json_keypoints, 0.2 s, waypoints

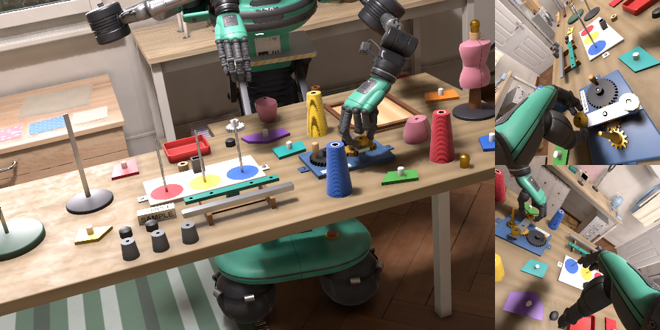R 452 -95 205, 1 -1 -100, 100 0 1, 96, tips 15 -12 123, 21 106 124, 4 106 125, -13 107 122, -28 104 102. L 665 130 69, 1 -1 -100, -35 94 -1, 33, tips 15 -23 124, 24 -70 125, 6 -70 125, -10 -41 65, -21 -39 59. Camera 2001 -187 671, -91 4 -42, 11 98 -14
{"right": {"points": [450.0, -93.8, 325.1, 393.6, -94.4, 204.3, 509.6, -94.8, 205.8], "thumb": [14.9, -12.0, 123.1], "index": [21.1, 105.6, 124.2], "middle": [3.9, 106.3, 125.3], "ring": [-12.5, 106.7, 121.6], "little": [-28.2, 104.3, 102.2]}, "left": {"points": [664.1, 131.4, 188.6, 655.7, 154.9, 68.3, 674.3, 105.8, 68.9], "thumb": [15.1, -22.9, 124.5], "index": [23.7, -70.5, 125.2], "middle": [6.0, -70.3, 125.2], "ring": [-9.9, -41.0, 64.8], "little": [-21.3, -39.0, 59.2]}}

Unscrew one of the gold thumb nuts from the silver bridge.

{"right": {"points": [450.5, -94.4, 324.8, 394.0, -94.9, 204.1, 510.0, -95.3, 205.6]}, "left": {"points": [663.8, 131.7, 187.7, 656.8, 150.6, 67.6, 671.9, 111.4, 67.8], "thumb": [14.9, -28.8, 124.5], "index": [23.7, -66.1, 125.2], "middle": [6.0, -65.4, 125.2], "ring": [-10.0, -40.5, 65.6], "little": [-21.0, -39.1, 59.5]}}
